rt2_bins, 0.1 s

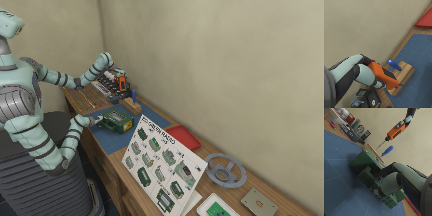R 364 37 45, 39 15 -91, 85 33 42, 15, tips 13 26 104, 18 53 105, 3 54 105. L 573 196 273, 1 0 -100, -100 5 -1, 36, tips 7 -17 107, 21 -65 109, 2 -67 111. Base. Camera 207 -927 738, 47 72 -51, 85 -53 4

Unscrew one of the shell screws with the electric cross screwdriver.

0 130 129 128 128 128 128 254 128 130 127 128 127 127 128 128 128 124 125 127 128 128 125 186 128 128 128 128 128 128 128 128 128 128 128 128
